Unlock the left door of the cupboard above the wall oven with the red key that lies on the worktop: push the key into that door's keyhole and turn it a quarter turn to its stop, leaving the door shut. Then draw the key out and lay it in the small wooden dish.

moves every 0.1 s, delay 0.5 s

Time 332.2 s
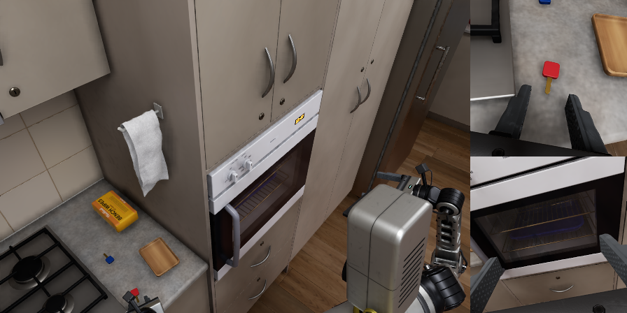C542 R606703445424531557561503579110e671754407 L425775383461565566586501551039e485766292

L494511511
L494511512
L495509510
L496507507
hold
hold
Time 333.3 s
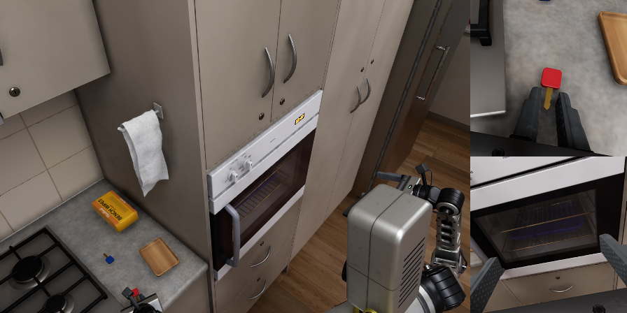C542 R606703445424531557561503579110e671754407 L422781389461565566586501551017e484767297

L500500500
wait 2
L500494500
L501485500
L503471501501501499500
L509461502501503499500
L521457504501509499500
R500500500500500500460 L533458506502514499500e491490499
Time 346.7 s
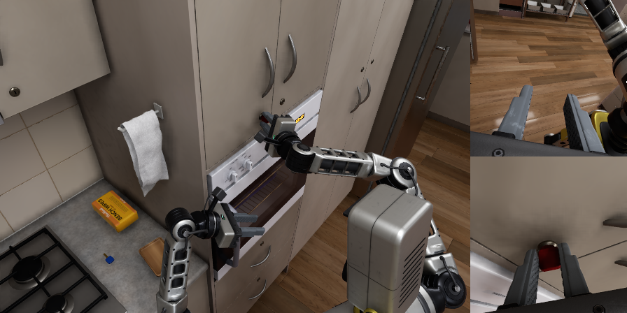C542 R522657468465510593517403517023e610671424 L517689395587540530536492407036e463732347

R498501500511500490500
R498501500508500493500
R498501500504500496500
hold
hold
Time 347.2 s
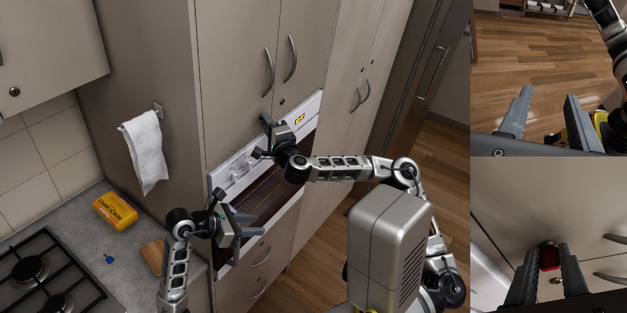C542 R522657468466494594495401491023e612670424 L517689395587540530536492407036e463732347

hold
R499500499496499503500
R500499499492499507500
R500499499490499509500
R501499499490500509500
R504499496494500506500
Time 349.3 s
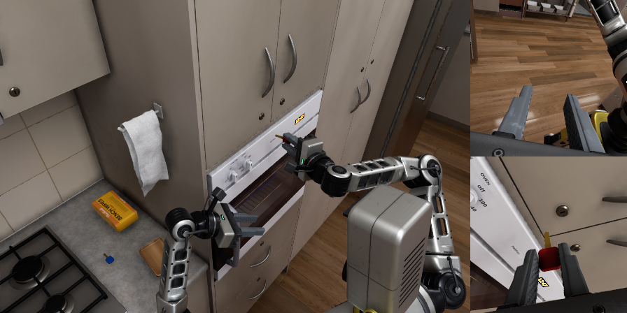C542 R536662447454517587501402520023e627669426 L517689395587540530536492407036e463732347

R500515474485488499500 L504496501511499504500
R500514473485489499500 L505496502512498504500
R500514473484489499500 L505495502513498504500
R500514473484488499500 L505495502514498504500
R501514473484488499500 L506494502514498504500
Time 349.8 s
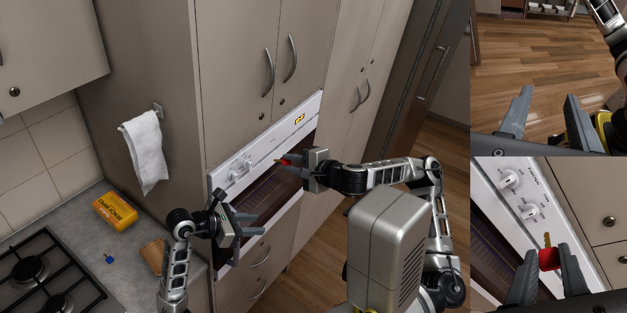C542 R536670433438541567492412547023e630673428 L518689396586540532536497407036e463732347

R501513472484489499500 L506495502513498504500e504503505
R501512474486489499500 L505494502513498504500e504504505
R500511477487490499500 L504495502513498504500
R500508484490493499500 L504496502511498504500
R500505489494496499500 L504496501509499503500
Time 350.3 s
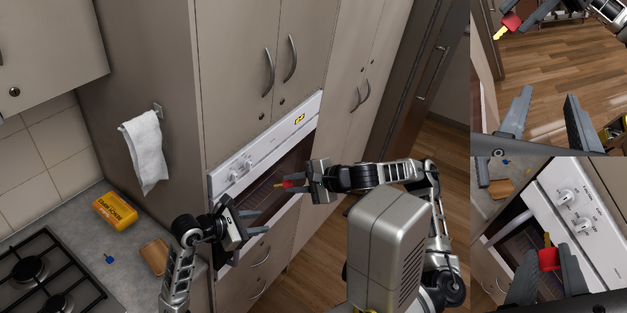C542 R536678419427557537478429567023e631679431 L520687396582537543538520410036e463733348

R500502494497498500500 L502497501507499502500
R500501498499499500500 L501498500504500501500
L501499500
hold
hold
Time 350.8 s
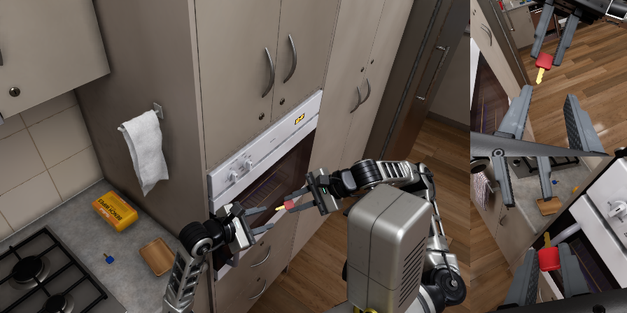C542 R536684406424565509464447577023e631686434 L523684397578532555539543419036e465734349

hold
L504502504500499500490
L509504508
L514505510499500501500
L515505511
L513504509
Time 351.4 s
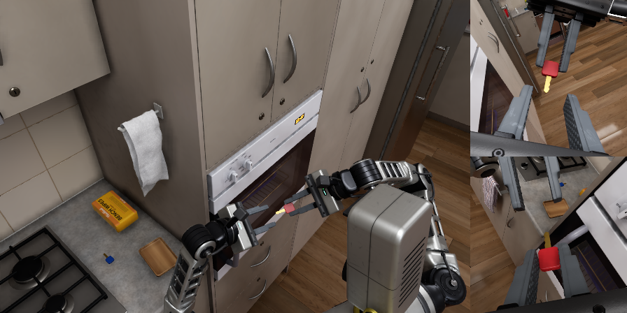C542 R536684405424565506462449578023e631686434 L524683398577530557538550422036e465735349

L509504507
hold
hold
hold
L500500500500500500474
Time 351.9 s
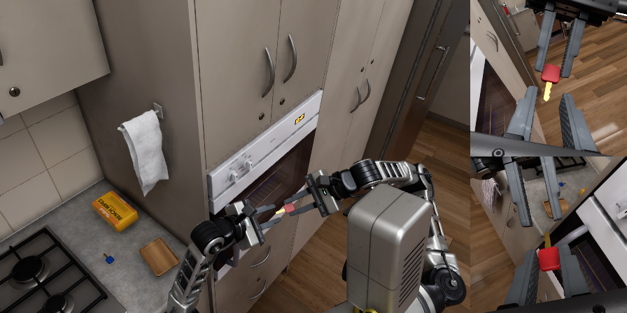C542 R536684405424565506462449578023e631686434 L529685402576531557538549422026e467735352

hold
hold
hold
hold
hold
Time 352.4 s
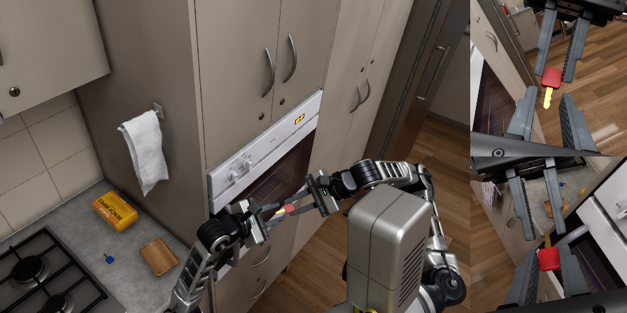C542 R536684405424565506462449578023e631686434 L531686403576531557539549422026e467735353

R500500500500500500523
hold
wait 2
R503498500
R507494499
R516487499
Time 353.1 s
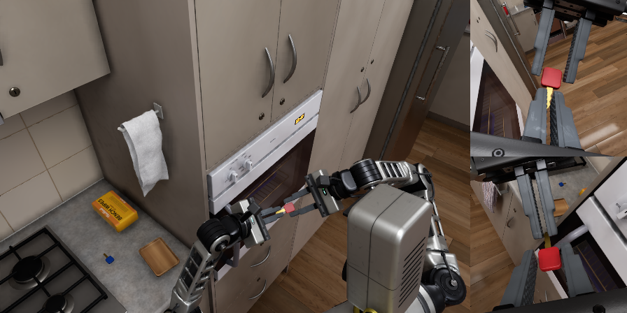C542 R536684405424565506462449578043e631686434 L531686403576531557538549422006e467735353

R526479499
R535477502
R543480507
R546487512 L497502501499499499500
R544494516 L492506502498497499500
R534499514 L482513504497493498500
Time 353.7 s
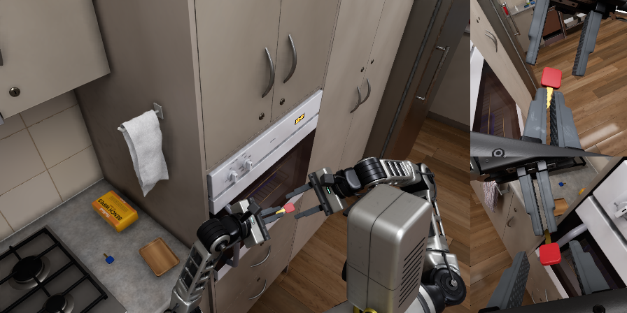C542 R540681404424565506462449578046e633685434 L531686403576531557538549422006e467735354

R523500510 L470521507495489498500
R512500506 L461528509493485497500
L456532510492483496500
L454533510492483496500e499519466
L453533510492483496500e501517469
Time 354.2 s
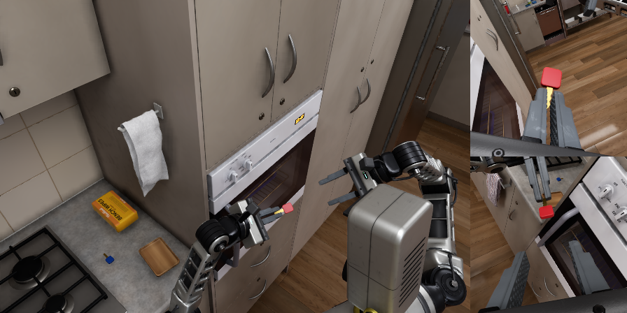C542 R562673409424565506463449578046e649687432 L530687404575531558540548422006e467736352

L453534510492482496500e502514471
L453534510491482496500e502511474
L453534509491482496500
L453534509492483496500
L453534509492483496500
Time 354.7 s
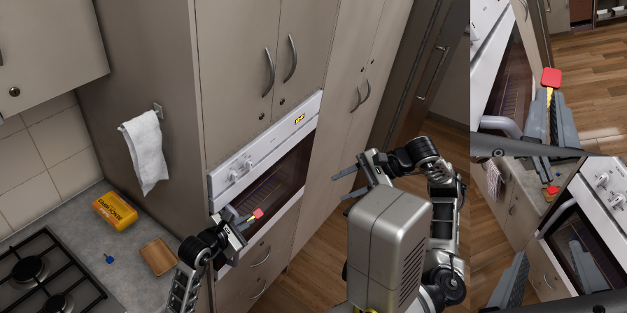C542 R568673412424565506462449578046e654690431 L510701408560534572563536431006e465745336

L453534509492482496500
L453534509492482497500
L450534509492481497500
L453534508491482496500e502503499
L454534507491482496500
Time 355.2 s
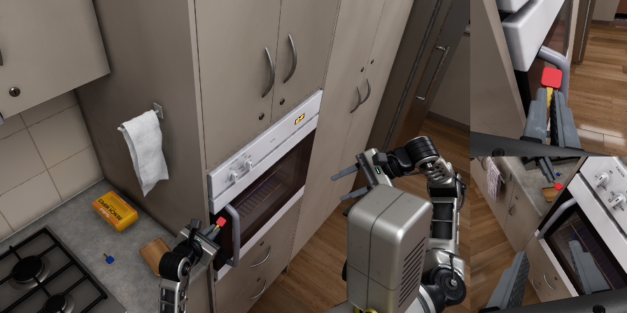C542 R568673412424565506462449578046e654690431 L484719413538542582584521450006e466752322

L457534508492483496500
L459535508493484497500
L464535508494486497500
L470536508495488498500
L479538508496492499500
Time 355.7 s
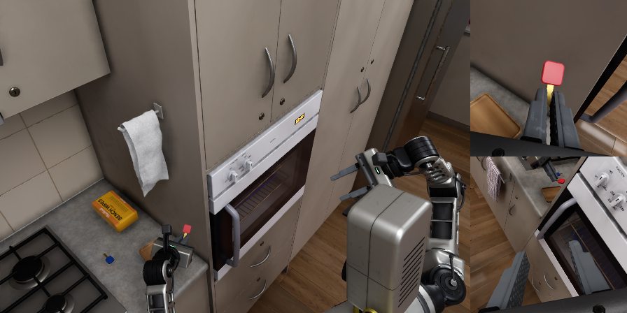C542 R568673412424565506462449578046e654690431 L459738418515553583597508477006e467753317

L489539509498496499500
L496534508e510512506
L499525506
L500514504
hold
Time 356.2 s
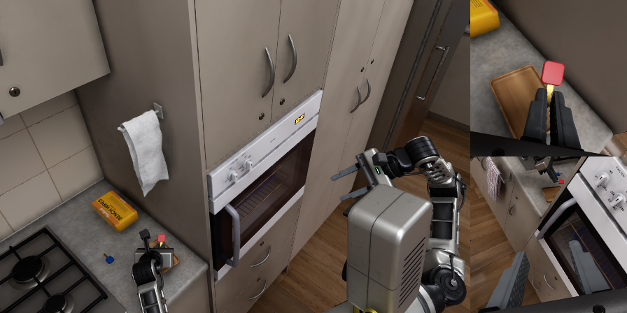C542 R568673412424565506462449578046e654690431 L439757422497563578600501504006e468754320

hold
hold
hold
L500504501
L500509502
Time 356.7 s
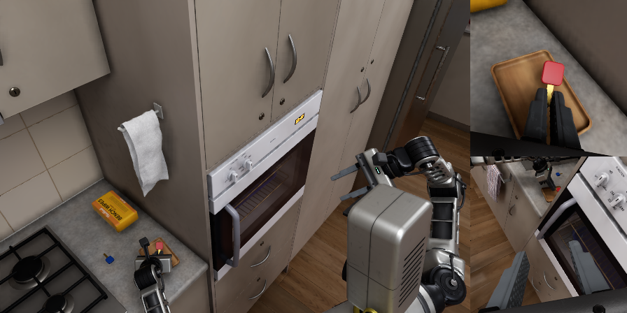C542 R568673412424565506462449578046e654690431 L435772425495564576600500507006e471758323

L501515503
L501516503
L500513502
L500508500
L500504500
hold
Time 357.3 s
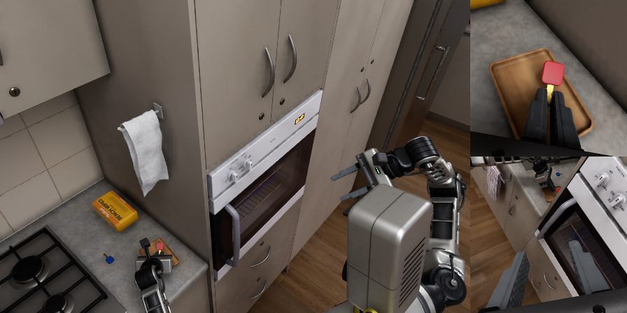C542 R568673412424565506462449578046e654690431 L436774426495564576600500507006e472759323

hold
hold
L500500500500500500516
hold
hold
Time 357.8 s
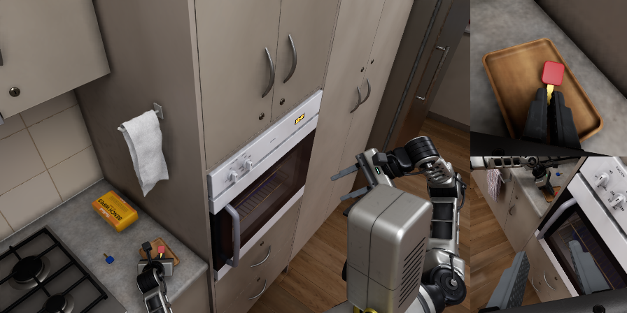C542 R568673412424565506462449578046e654690431 L436780427495564576600500507006e473760324

hold
L500497499
L500492497
L500484493
L501475489
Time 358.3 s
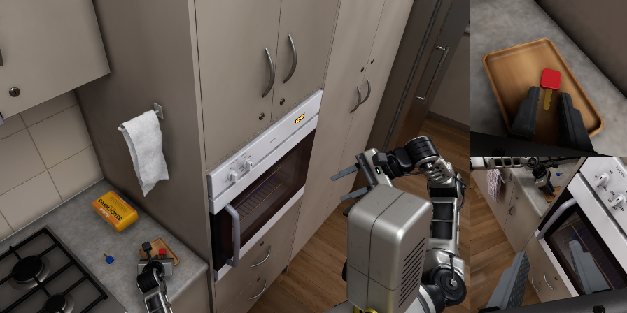C542 R568673412424565506462449578046e654690431 L436780427495564576600500507022e473760324

L501468485
L501463481e492491487
L502462478
L502464477
L501471481
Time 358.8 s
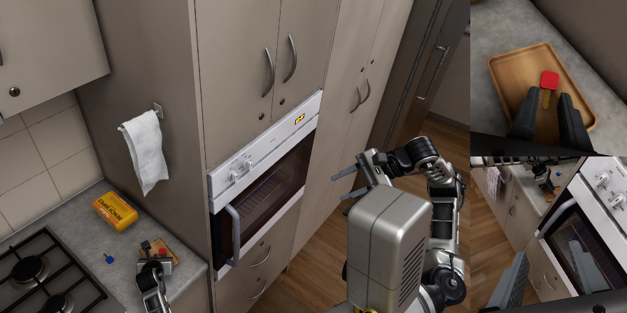C542 R568673412424565506462449578046e654690431 L436775425495564576600500507022e472759322

L501480487
L501490493
L500496498
hold
hold
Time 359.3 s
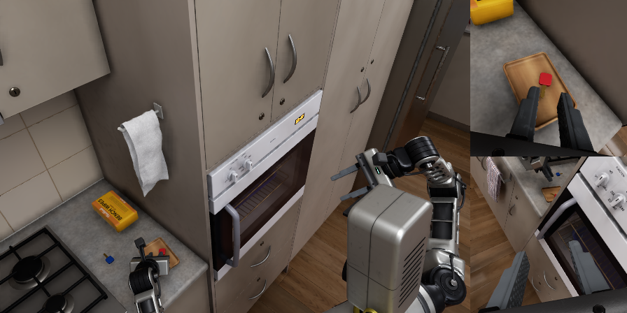C542 R568673412424565506462449578046e654690431 L437756414494564576600500507022e468754315

hold
hold
hold
hold
hold
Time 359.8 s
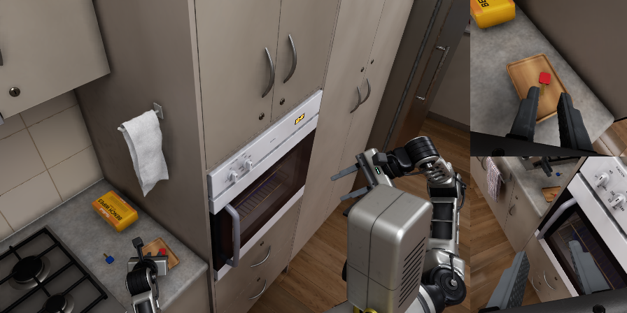C542 R568673412424565506462449578046e654690431 L437752412495564576600500507022e466752312

hold
hold
hold
hold
hold
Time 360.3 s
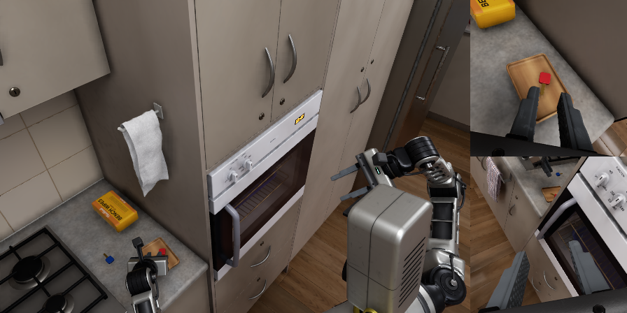C542 R568673412424565506462449578046e654690431 L437752412495564576600500507022e466752313

hold
hold
hold
hold
hold
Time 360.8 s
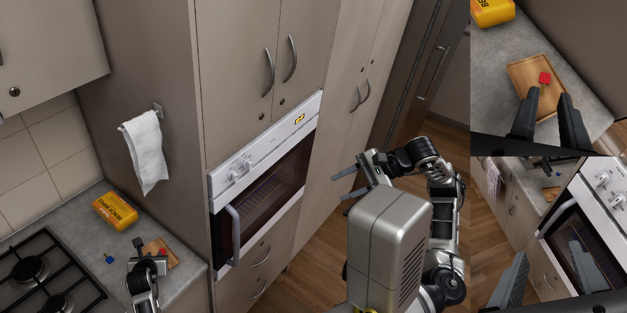C542 R568673412424565506462449578046e654690431 L437752412495564576600500507022e466752313

done
